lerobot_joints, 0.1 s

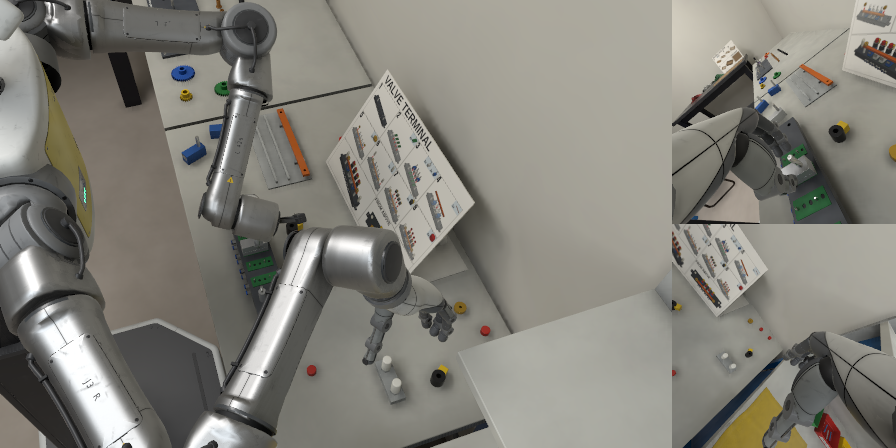R joints 33 85 -24 128 71 -84 32, 538 -433 369, -17 -25 -95, 95 21 -23, 104, tips 9 -10 133, 25 112 135, 6 113 135, -11 113 131. L joints 83 13 -107 111 89 -96 -151, 411 22 90, -2 3 -100, 4 -100 -3, 35, tips 14 -25 134, 26 -76 135, 7 -76 135, -11 -43 71. Torso joints 840. Base. Camera 295 -797 1221, 21 56 -80, 95 -32 2
{"right_j1.pos": 33.4, "right_j2.pos": 85.0, "right_j3.pos": -23.8, "right_j4.pos": 128.0, "right_j5.pos": 70.7, "right_j6.pos": -84.1, "right_j7.pos": 32.4, "right_grip.pos": 100, "right_thumb_x.pos": 8.7, "right_thumb_y.pos": -10.1, "right_thumb_z.pos": 133.0, "right_index_x.pos": 24.9, "right_index_y.pos": 112.4, "right_index_z.pos": 134.9, "right_middle_x.pos": 6.5, "right_middle_y.pos": 112.8, "right_middle_z.pos": 135.3, "right_ring_x.pos": -11.4, "right_ring_y.pos": 113.2, "right_ring_z.pos": 131.3, "left_j1.pos": 82.7, "left_j2.pos": 12.6, "left_j3.pos": -106.8, "left_j4.pos": 111.3, "left_j5.pos": 89.0, "left_j6.pos": -95.9, "left_j7.pos": -150.7, "left_grip.pos": 34, "left_thumb_x.pos": 14.4, "left_thumb_y.pos": -25.0, "left_thumb_z.pos": 134.1, "left_index_x.pos": 25.5, "left_index_y.pos": -76.3, "left_index_z.pos": 135.0, "left_middle_x.pos": 6.8, "left_middle_y.pos": -76.3, "left_middle_z.pos": 135.0, "left_ring_x.pos": -11.0, "left_ring_y.pos": -43.4, "left_ring_z.pos": 70.8, "t1.pos": 840.2, "forward.pos": 0.0, "left.pos": 0.0, "turn_left.pos": 0.0}

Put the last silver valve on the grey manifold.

{"right_j1.pos": 33.5, "right_j2.pos": 85.0, "right_j3.pos": -23.9, "right_j4.pos": 128.1, "right_j5.pos": 70.7, "right_j6.pos": -84.2, "right_j7.pos": 32.4, "right_grip.pos": 100, "right_thumb_x.pos": 8.8, "right_thumb_y.pos": -9.9, "right_thumb_z.pos": 133.1, "right_index_x.pos": 24.9, "right_index_y.pos": 112.2, "right_index_z.pos": 134.9, "right_middle_x.pos": 6.5, "right_middle_y.pos": 112.7, "right_middle_z.pos": 135.4, "right_ring_x.pos": -11.4, "right_ring_y.pos": 113.0, "right_ring_z.pos": 131.4, "left_j1.pos": 83.7, "left_j2.pos": 14.9, "left_j3.pos": -104.9, "left_j4.pos": 113.2, "left_j5.pos": 91.8, "left_j6.pos": -96.4, "left_j7.pos": -148.3, "left_grip.pos": 51, "left_thumb_x.pos": 12.4, "left_thumb_y.pos": -15.0, "left_thumb_z.pos": 134.1, "left_index_x.pos": 25.5, "left_index_y.pos": -86.3, "left_index_z.pos": 135.0, "left_middle_x.pos": 6.8, "left_middle_y.pos": -86.3, "left_middle_z.pos": 135.0, "left_ring_x.pos": -11.0, "left_ring_y.pos": -43.2, "left_ring_z.pos": 70.7, "t1.pos": 840.3, "forward.pos": 0.2, "left.pos": 0.0, "turn_left.pos": 0.0}
